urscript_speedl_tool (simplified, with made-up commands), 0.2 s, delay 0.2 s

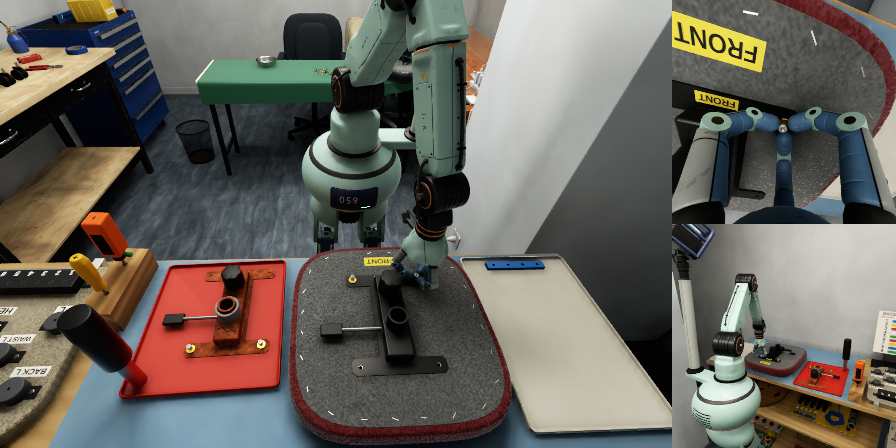R 196 600 462, 1 100 -1, 98 -1 -20, 13, tips 0 -15 133, 12 7 132, -12 7 133. Base. Camera 679, 1 68 73, 100 -1 0

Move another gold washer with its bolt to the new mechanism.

speedl(in_tool([0.000, 0.000, 0.018, 0.00, 0.00, 0.00]), a=5)
rq_move(255)
set_thumb([0.000, 0.000, 0.000])
set_index([0.000, 0.000, 0.000])
set_middle([0.000, 0.000, 0.000])
set_base([0.000, 0.000, 0.00])
